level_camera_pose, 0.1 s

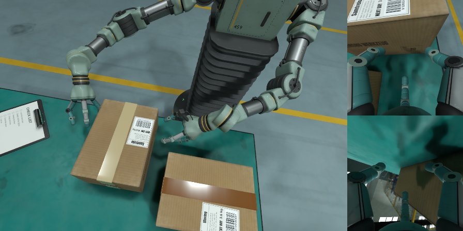R -304 645 332, 10 64 -76, 99 -14 1, 95, tips 0 -55 147, 48 28 147, -48 28 147. L 37 634 288, -76 65 3, -18 -26 95, 95, tips 0 56 147, 48 -28 147, -48 -28 147. Camera 1523, 8 86 51, 100 -9 0
R424661333510564424599486501095t500500500i500500500m500500500 L509658322424565503482474595095t500500500i500500500m500500500

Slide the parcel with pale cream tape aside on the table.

R424662333509564424599486501096i501500500m499500500 L508659322423563503482474595096m500499500
